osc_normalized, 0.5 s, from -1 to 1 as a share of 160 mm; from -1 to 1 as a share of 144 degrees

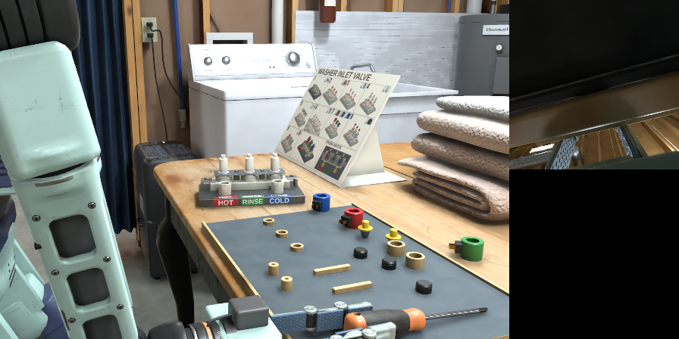R 438 -298 787, 100 4 -4, -4 100 0, 36. Camera 160 -765 1112, 28 93 -25, 96 -29 0

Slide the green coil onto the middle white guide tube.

[0.003, -0.003, 0.067, 0.000, 0.000, 0.000, 0.33]
